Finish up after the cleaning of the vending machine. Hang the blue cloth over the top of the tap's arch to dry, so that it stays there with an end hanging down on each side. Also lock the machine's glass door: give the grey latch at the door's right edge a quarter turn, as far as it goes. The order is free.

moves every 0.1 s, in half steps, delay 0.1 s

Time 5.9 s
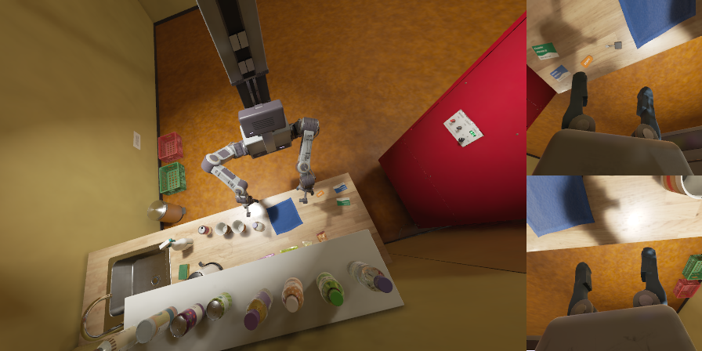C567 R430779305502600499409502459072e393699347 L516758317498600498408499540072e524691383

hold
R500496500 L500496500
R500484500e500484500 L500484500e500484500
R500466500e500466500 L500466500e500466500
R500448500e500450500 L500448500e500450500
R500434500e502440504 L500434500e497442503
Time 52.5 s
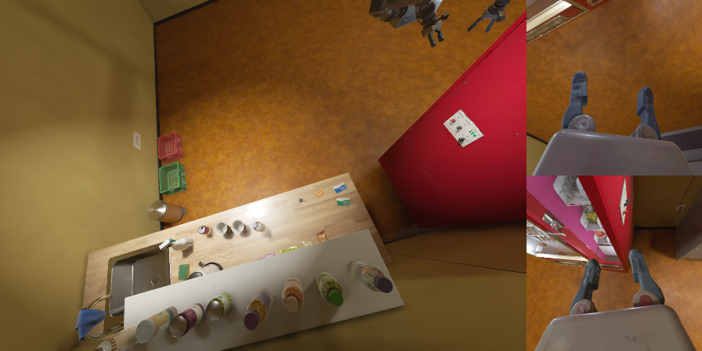C567 R720714517545556431416500446042e642685578 L792731550498600498407499536072e796665615

B500521500
B500516501
B500512500
B500507500
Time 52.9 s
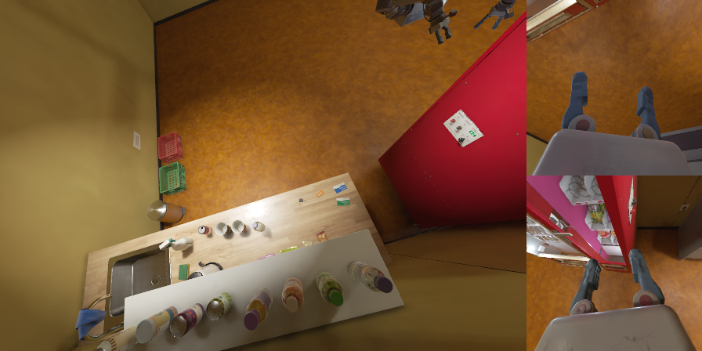C567 R729714520545556431416500446042e652685581 L801731553498600498407499536072e805665618

hold
hold
hold
hold
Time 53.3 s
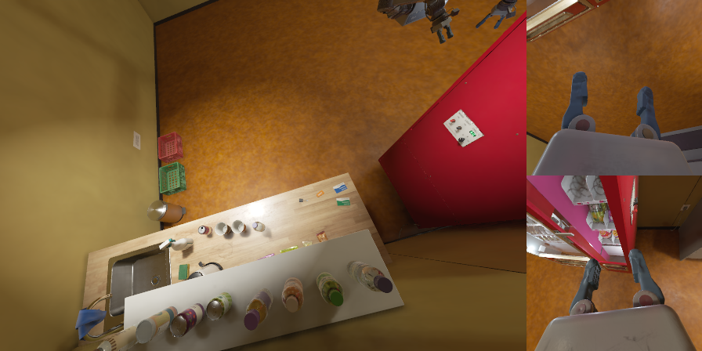C567 R731714521545556431416500446042e653685581 L803731553498600498407499536072e807665619

L515516484478516488474
L529532467455534478500
L540546455439548469500
L544548451430554467500
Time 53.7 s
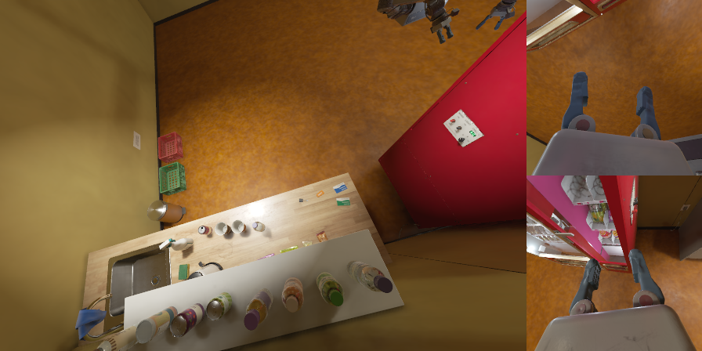C567 R731714521545556431416500445042e653685581 L804733551502599489409507542068e807664620

L544548448427556464500
L543548450426556466500
L541546451426556466500
L540546452426556466500
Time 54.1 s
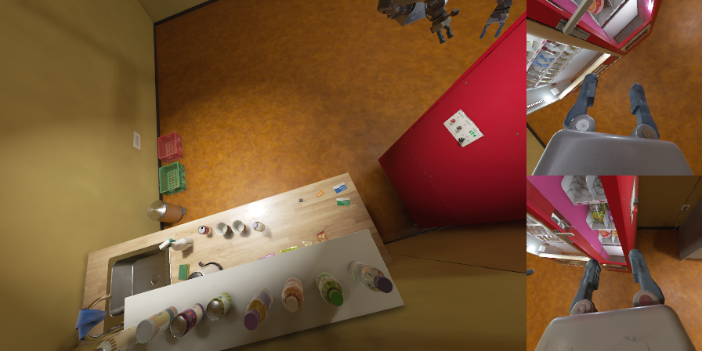C567 R731714521545556431416500445042e653685581 L811741543510587451429541557046e811663623

L538544451424556465500
L539546454424554465500e590570457
L540546455424554465500e602598449
L543544458424552465500e603628442
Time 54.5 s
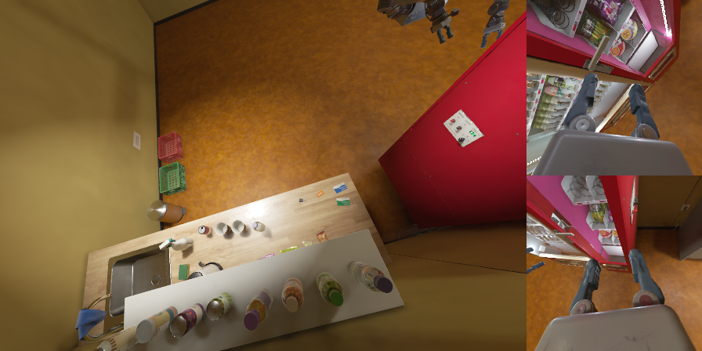C567 R731714521545556431416500445042e653685581 L817749535502559419457573553046e822670618

L547544459423550466500
L549544458423550466500
L543552452427548467500
L531560444436542470500
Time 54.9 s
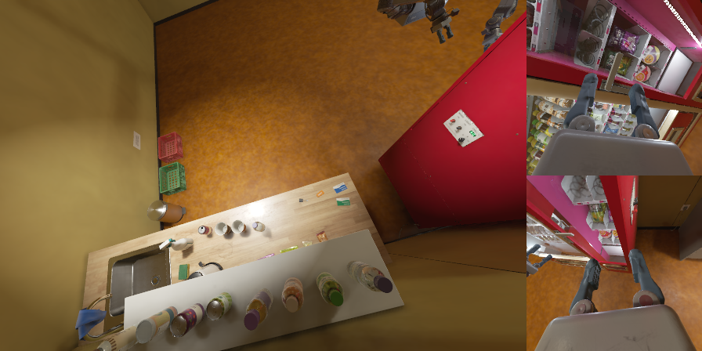C567 R731714521545556431416500446042e653685581 L823756527483525405484595527046e836691609

L514564443455530478500
L503560443
L496542459
L497524476
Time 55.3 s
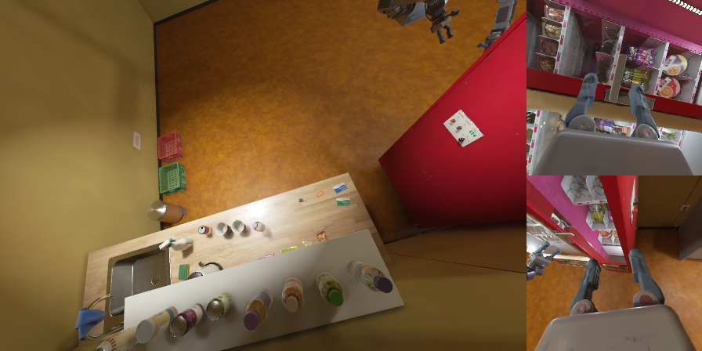C567 R731714521545556431416500446042e653685581 L826765517467501406499600502046e839719602

hold
hold
hold
hold
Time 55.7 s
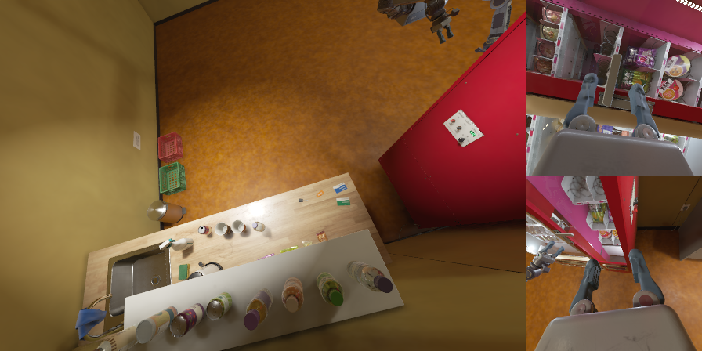C567 R731714521545556431416500446042e653685581 L826768514466500406500600500046e838725601

L493500481
L484502461
L476502446
L474502442
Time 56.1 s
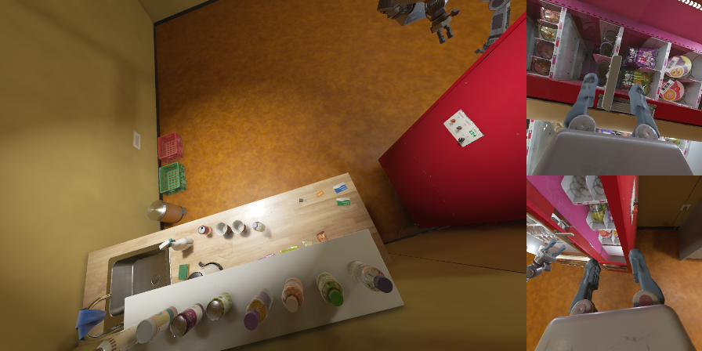C567 R731714521545556431416500446042e653685581 L825768511466500406500600500046e837726601

L475502440501500499500
L478504440
L488504444
L502508450501498499500e449590503
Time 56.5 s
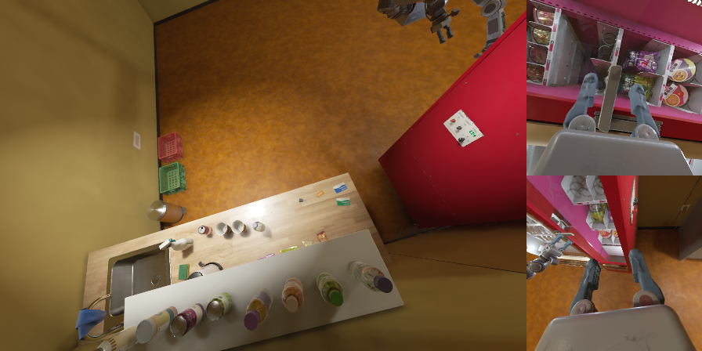C567 R731714521545556431416500446042e653685581 L821769502466500406501600500046e831732599

L497500465500498500500e455582508
hold
L485492489
hold
